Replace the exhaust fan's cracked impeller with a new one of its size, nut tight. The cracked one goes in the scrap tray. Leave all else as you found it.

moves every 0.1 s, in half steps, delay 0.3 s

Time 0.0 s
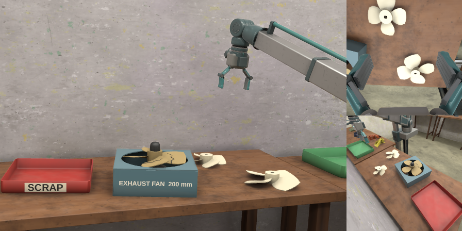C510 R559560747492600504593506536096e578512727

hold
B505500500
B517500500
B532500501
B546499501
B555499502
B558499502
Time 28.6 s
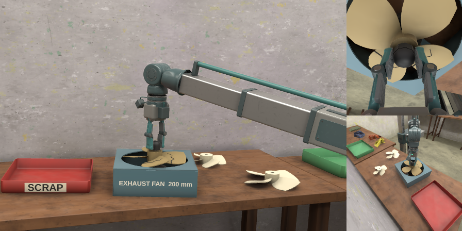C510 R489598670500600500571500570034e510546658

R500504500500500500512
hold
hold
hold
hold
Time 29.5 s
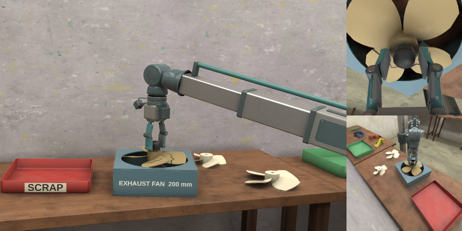C510 R489599670500600500570500572046e510546658

R500500500500626500500
R500500500500638500500
R500500500500642500500
R500500500500642500500
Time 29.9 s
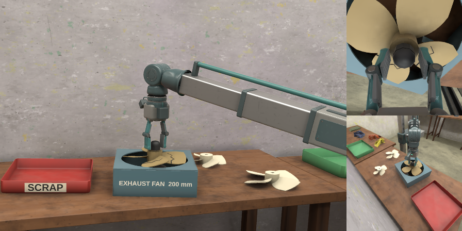C510 R489599670500600500588500547046e510546658

R500500500500644500500
R500500500500644500500
R500500500500644500500
R500500500500642500500
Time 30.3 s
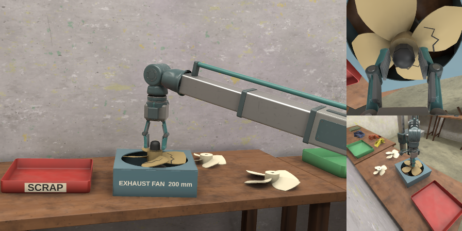C510 R489599670500600500594500467046e510546658

R500500500500642500500
R500500500500642500500
R500500500500644500500
R500500500500644500500
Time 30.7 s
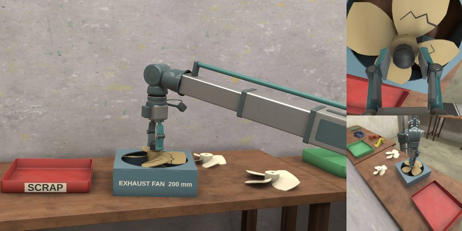C510 R489599670500600500539500408046e510546658

R500500500500644500500
R500500500500642500500
R500500500498642501500
R500500500498642501500
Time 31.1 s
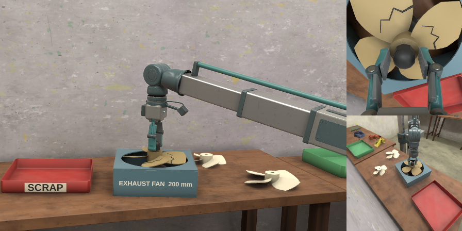C510 R489599670500600500448500415046e510546657

R500500500500644500500
R500500500500644500500
R500500500500644500500
R500500500500642500500
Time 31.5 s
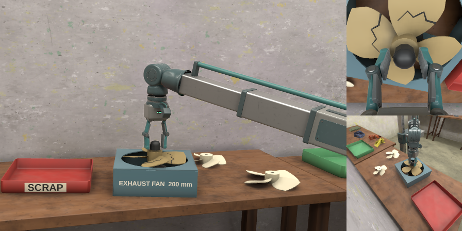C510 R489599670500600500404500471046e510546658

R500498500500642500500
R500498500500642500500
R500500500500644500500
R500500500500644500500
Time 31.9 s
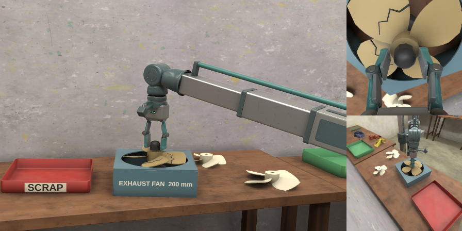C510 R489599670500600500414500551046e510546658

R500500500500644500500
R500500500500636500500
R500500500500596500500
R500500500500552500500
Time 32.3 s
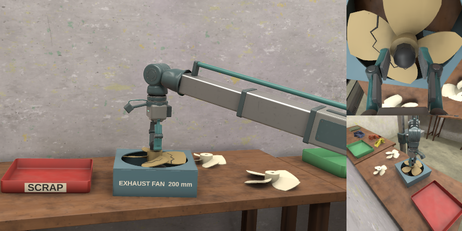C510 R489598670500600500491500600046e510546658

hold
R500500500500504500460
R500500500500500500460
R500500500500500500460
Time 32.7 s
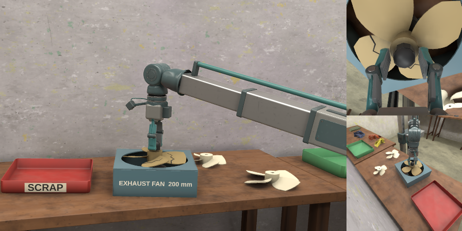C510 R489598670500600500533500595046e510546658

R500500500500500500462
hold
hold
hold
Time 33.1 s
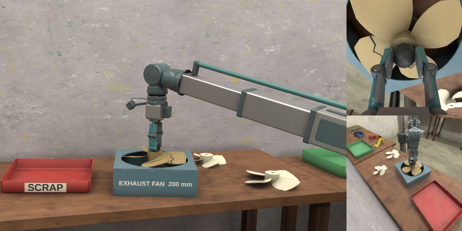C510 R489598671500600500534500594034e510546658

hold
R500500500500452500500
R500500500500406500500
R500500500500370500500
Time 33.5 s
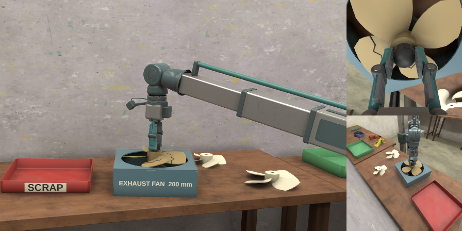C510 R489598671500600500534500594034e510546658

R500500500500360500500
R499500498500358500500
R499500498500358500500
R499500498500358500500
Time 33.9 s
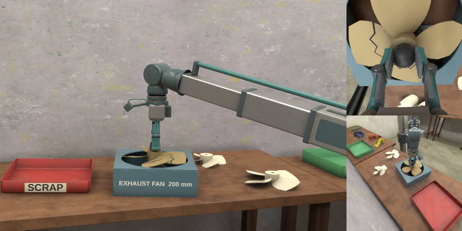C510 R489598671500600500483500598034e510546658

R499500498500356500500
R499500498500356500500
R501500497500356500500
R501500497500356500500
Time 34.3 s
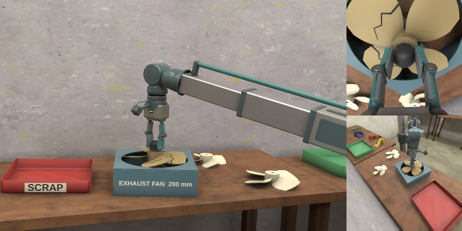C510 R489598671500600500416500554034e510546658

R501500497500356500500
R501502497500356500500
R501502497500358500500
R502502499500358500500
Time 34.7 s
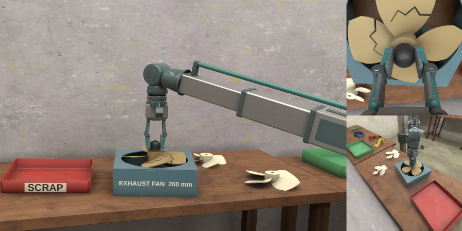C510 R489598671500600500404500473034e510546658

R502502499500358500500
R502502499500356500500
R502502499500356500500
R502502499500356500500
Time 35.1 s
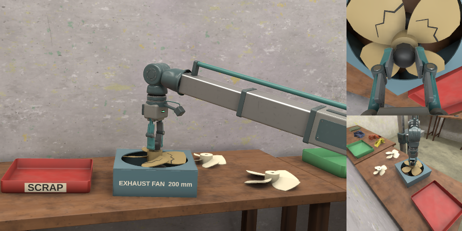C510 R489598671500600500455500411034e510546658

R502502499500356500500
R502502499500356500500
R502502499500356500500
R502502499500358500500
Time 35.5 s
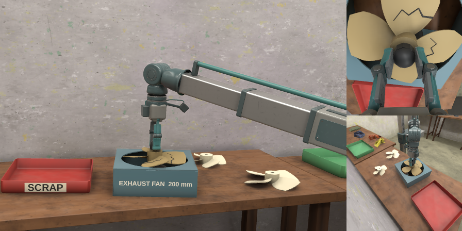C510 R489598670500600500536500407034e510546658

R500502500500358500500
R500502500500358500500
R500502500500356500500
R500502500500356500500
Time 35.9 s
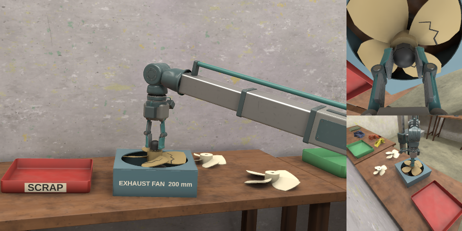C510 R489598670500600500594500465034e510546658

R500502500500364500500
R500502500500402500500
hold
hold
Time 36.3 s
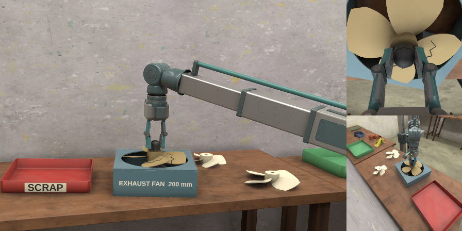C510 R489598670500600500584500554034e510546658

hold
hold
R500500500
R500496500
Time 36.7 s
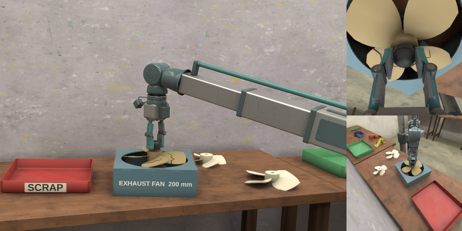C510 R489598670500600500570500572034e510546658

hold
hold
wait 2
R503478501
R512460500
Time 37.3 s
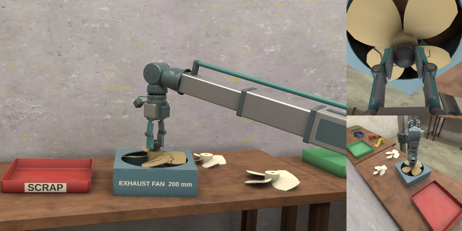C510 R489598670500600500570500572034e510545658

R548458498500506500500
R588472497500512500500
R623488496500516500500
R637498496500516500500
R641502494500518500500
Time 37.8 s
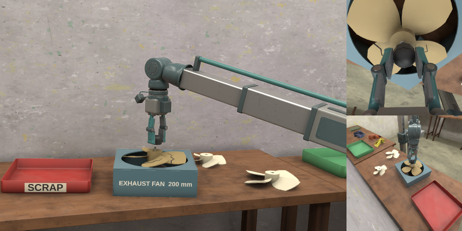C510 R493592670500600500571500570034e516540657

R641506494500518500500
R636518495500518500500
R627536495502516499500
R604564496501512497500
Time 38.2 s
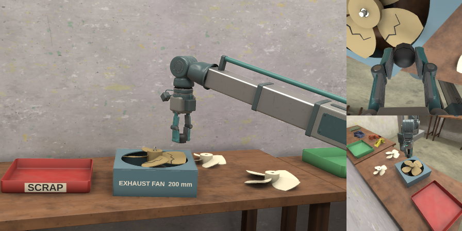C510 R513592670500600500577500564034e533541656

R579590498501510497500
R547610499
R522620501
R504618500
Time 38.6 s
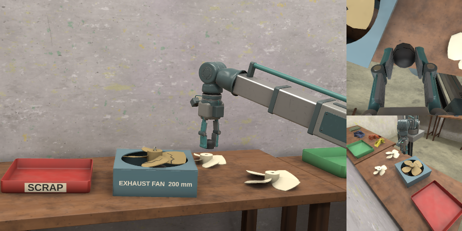C510 R535597669500600500583500556034e554546653

R500610500
R500586500
R500558500
R500530500
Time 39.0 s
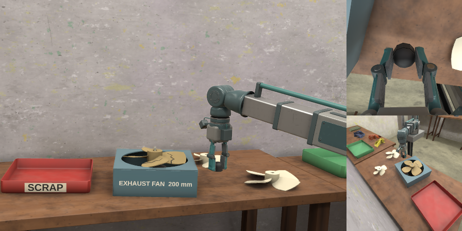C510 R540616669501600500584499554034e559562653

hold
hold
hold
R500502500500500500518
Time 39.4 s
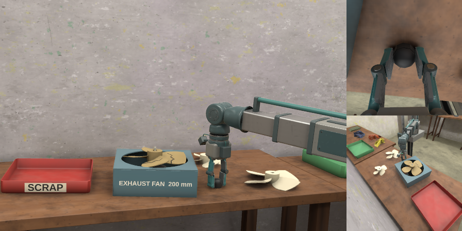C510 R540628669500600500584500554034e559572652

hold
hold
hold
hold
hold
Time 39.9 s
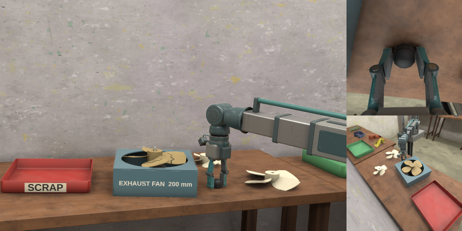C510 R540629669500600500584500554042e559573653

R500488500501500502500
R500466500502498503500
R500434500506496506507
R500402500508496509500
R496378500511494510511
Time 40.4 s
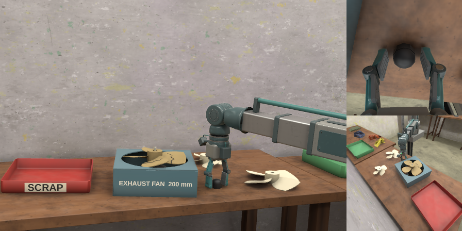C510 R540628669500600500584500554052e559572652

R488368500513494513500
R468374501516492514503
R437392502520490516500
R403420504523488518500
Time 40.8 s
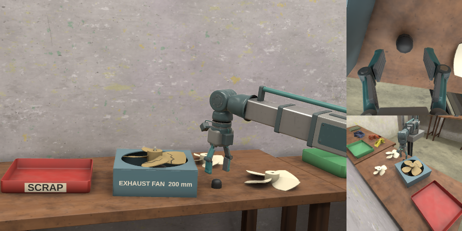C510 R540614669496600504583501556063e562560650

R378456506523488518500
R366484504523488518500
R361500505523490518500
R361506505523490518500
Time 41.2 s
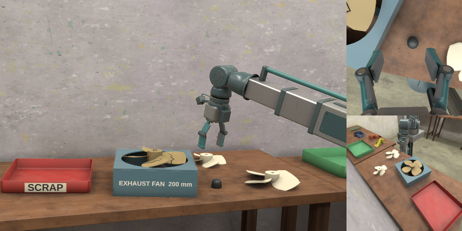C510 R529594669485598516579502562066e555544645

R361506505523490518500
R376508505520490516500
R401506504517492513500
R433504502511496510500
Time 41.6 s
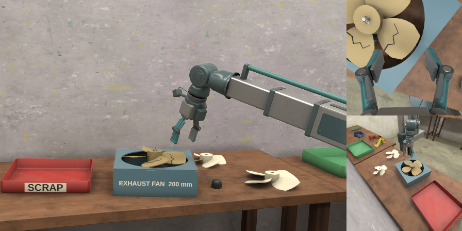C510 R506593670474592528575501567066e539546641

R465502501506498506500
hold
hold
hold
